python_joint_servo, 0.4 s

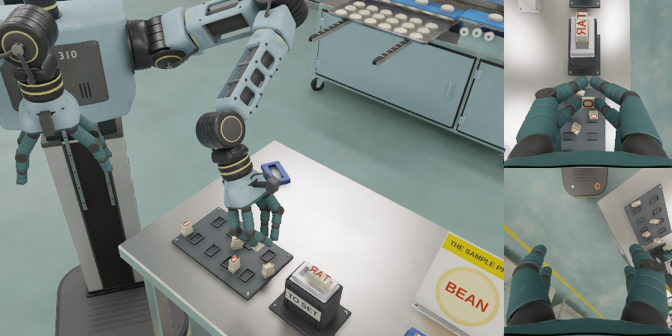R joints 112 10 -83 85 111 -102 -12, 411 27 316, 0 0 -100, 0 100 0, 112, tips 19 -66 131, 19 66 131, -19 66 131, -19 -66 131. L joints -36 123 24 121 -108 61 4, 492 349 142, 41 27 -87, 55 -84 0, 1, tips 19 10 130, 19 -7 129, -19 -16 131, -19 16 131. Torso joints 727. Base. Camera 1083 154 813, -75 21 -63, 26 97 2
right.servo_j([1.958, 0.180, -1.446, 1.484, 1.941, -1.786, -0.203])
right.gripper.move(0.112)
right.move_thumb(0.019, -0.066, 0.131)
right.move_index(0.019, 0.066, 0.131)
right.move_middle(-0.019, 0.066, 0.131)
right.move_ring(-0.019, -0.066, 0.131)
left.servo_j([-0.630, 2.146, 0.411, 2.116, -1.889, 1.057, 0.067])
left.gripper.move(0.001)
left.move_thumb(0.019, 0.010, 0.130)
left.move_index(0.019, -0.007, 0.129)
left.move_middle(-0.019, -0.016, 0.131)
left.move_ring(-0.019, 0.016, 0.131)
torso.move(0.727)
base.move(0.000, 0.000, 0.000)

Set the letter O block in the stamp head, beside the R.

right.servo_j([1.959, 0.182, -1.446, 1.488, 1.942, -1.787, -0.200])
left.servo_j([-0.760, 2.213, 0.461, 1.730, -1.718, 0.927, -0.247])
left.gripper.move(0.000)
left.move_thumb(0.019, 0.007, 0.129)
left.move_index(0.019, -0.004, 0.128)
left.move_middle(-0.019, -0.007, 0.128)
left.move_ring(-0.019, 0.007, 0.128)
